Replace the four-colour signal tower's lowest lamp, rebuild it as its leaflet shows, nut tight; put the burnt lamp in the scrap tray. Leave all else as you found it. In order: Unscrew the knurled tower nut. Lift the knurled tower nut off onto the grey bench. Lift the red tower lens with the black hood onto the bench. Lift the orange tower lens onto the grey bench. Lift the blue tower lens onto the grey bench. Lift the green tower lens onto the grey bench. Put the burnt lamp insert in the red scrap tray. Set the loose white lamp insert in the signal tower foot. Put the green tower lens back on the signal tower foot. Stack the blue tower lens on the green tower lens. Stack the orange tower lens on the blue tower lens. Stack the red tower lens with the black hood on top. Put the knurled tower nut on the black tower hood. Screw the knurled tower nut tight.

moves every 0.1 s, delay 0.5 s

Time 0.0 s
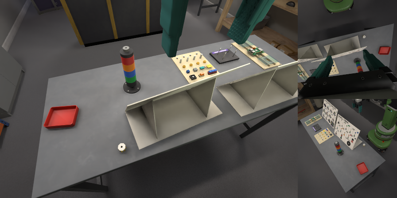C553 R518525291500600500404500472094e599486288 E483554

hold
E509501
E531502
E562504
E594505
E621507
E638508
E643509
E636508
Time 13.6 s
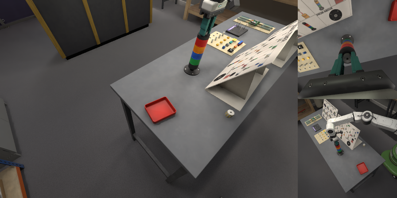C555 R568578401500600500418500443025e591513322 E464554

hold
R500498500
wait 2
R500498500500491500500
R500498500500480500500
R500498500500463500500
R500498500500449500500
R500498499500442500500
R500498499500441500500
R500498499500441500500
R500498499500441500500
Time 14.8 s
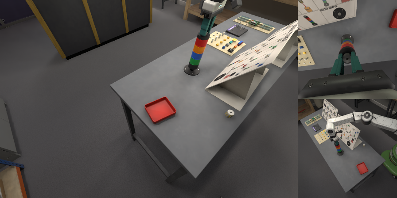C555 R565582400500600500432500427025e588518321 E464554

R500498499500440500500
R500498499500440500500
R500498499500441500500
R500498499499441500500
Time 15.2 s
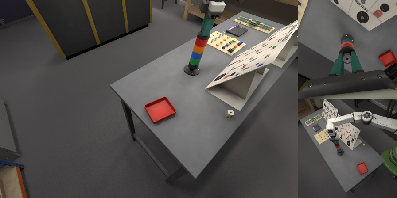C554 R565582403500600500509500400025e589518324 E464554

R500498499499441500500
R500498499499441500500
R500498499500441500500
R500498499500441500500
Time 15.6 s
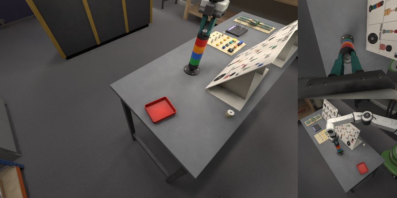C555 R565582400500600500588500452025e589519321 E464554

R500498499499441500500
R500498499499441500500
R500497499500440500500
R501497499500440500500
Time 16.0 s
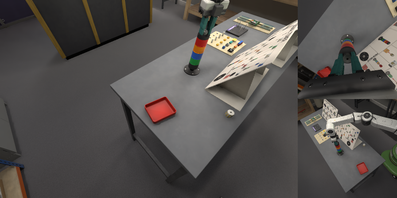C555 R565582400500600500597500526025e589520321 E464554

R501497499499441500500
R501497499499441500500
R500497499500441500500
R500497499500441500500
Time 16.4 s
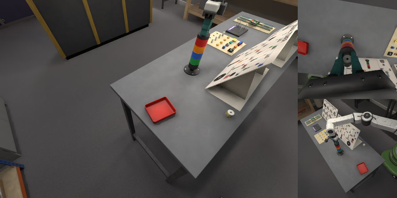C555 R565582400500600500542500591025e589521321 E464554

R501497499499441500500
R501497499499445500500
R500497500500465500500
R500497500500487500500
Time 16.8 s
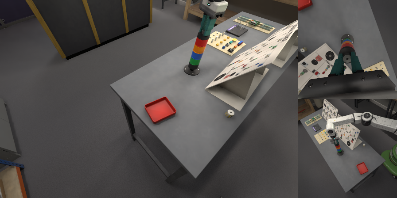C555 R565582400500600500458500591025e590521321 E464554

hold
hold
R500498500500500500510
R501498500500505500508
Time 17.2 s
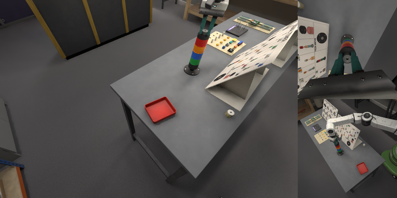C555 R565582400500600500404500529025e590522321 E464554

R501498500500525500500
R501498500500547500500
R500498499500559500500
R499500499500561500500
R500500500500561500500
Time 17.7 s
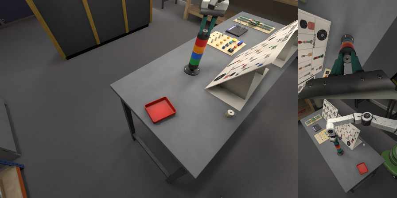C555 R565582400500600500405500530025e590522321 E464554

R500500500500561500500
R500500499500561500500e499495501
R500500499500561500500
R500499500500561500500
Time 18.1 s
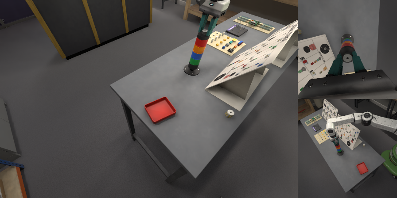C555 R568577401500600500453500588033e593517322 E464554

R500500500500561500500
R500500500500561500500
R500500500500561500500
R500499500500561500500
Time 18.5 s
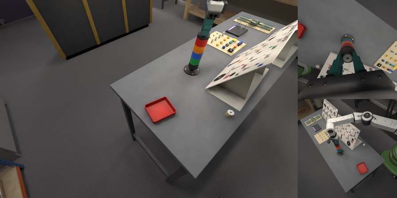C555 R568577401500600500530500596033e592517322 E464554

R500499499500560500500
R501499499500560500500
R501499500500561499500
R500499500500561499500
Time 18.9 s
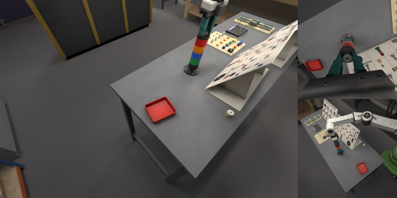C555 R568578401500600500597500526033e592516322 E464554

R499500500500561500500
R500500500500561500500
R500500500500561500500
R500499500500561500500
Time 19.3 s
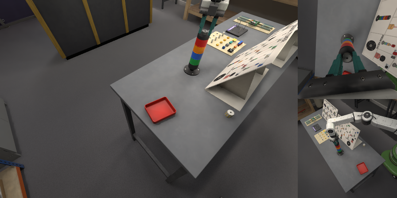C555 R568577401500600500581500441033e592515322 E464554

R501500499500561500500
R500500499500561500500
R500499500500557500487
R500499500500536500500
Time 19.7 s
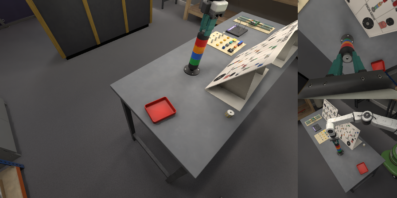C555 R568577401500600500504500400033e591514322 E464554

R500499500500510500500
R500500500500478500500
R500500500500452500500
R500500499500441500500
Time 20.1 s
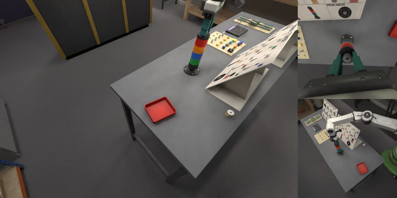C555 R568578401500600500426500433033e591513322 E464554

R500499499500439500500
R500499499500439500500
R500499499500439500494
R500499499500439500500
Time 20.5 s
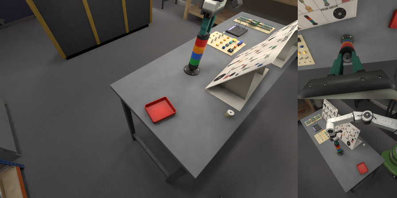C555 R568578401500600500434500425026e591513322 E464554

R500499499500439500500
R500499499500439500500
R500499499500439500500
R500499499500439500500
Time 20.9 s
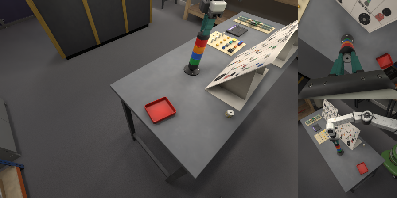C555 R568577401500600500518500402025e592514322 E464554

R500499499500439500500
R500499499499439500500
R500499499499439500500
R500499499500439500500
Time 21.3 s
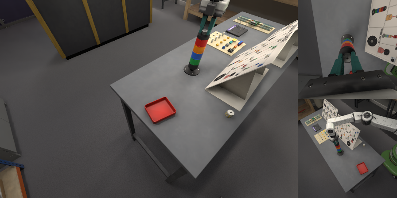C555 R568577401500600500593500463025e592515322 E464554

R500499499500439500500
R501499499500439500500
R501499499499439500500
R501499499499439500500
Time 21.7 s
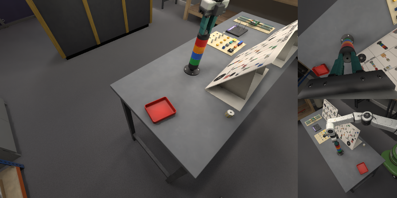C555 R568577401500600500592500539025e592516322 E464554

R500499499500439500500
R500499499500439500500
R500499499499439500500
R501499499499439500500
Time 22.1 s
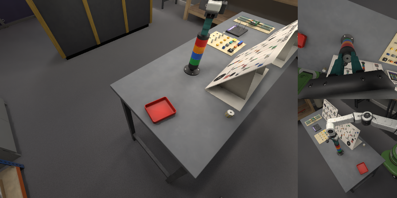C555 R568577401500600500516500599025e592517322 E464554

R501499499500443500500
R501499499500464500500
R500499499500486500500
hold
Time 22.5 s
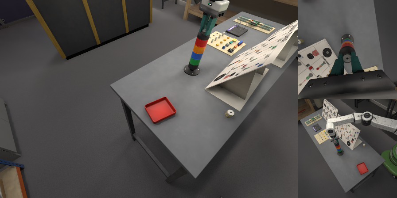C555 R568577401500600500441500581025e592517322 E464554

hold
R501500500499501500510
R501500500499505500508
R501500500500526500500
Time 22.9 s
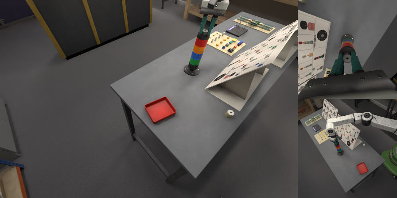C555 R568577401500600500404500528025e593518322 E464554

R500500500500548500500
R499499500500559500500
R499499500500561499500
R500500500500561499500
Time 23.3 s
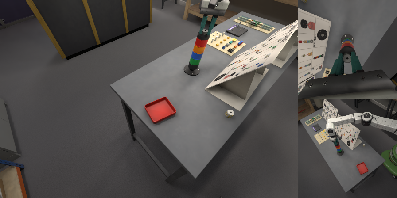C555 R568577401500600500404500528025e592518322 E464554

R500500500500561500500
R500499499501561500500
R501499499501561500500
R500500500500560500500e499494499
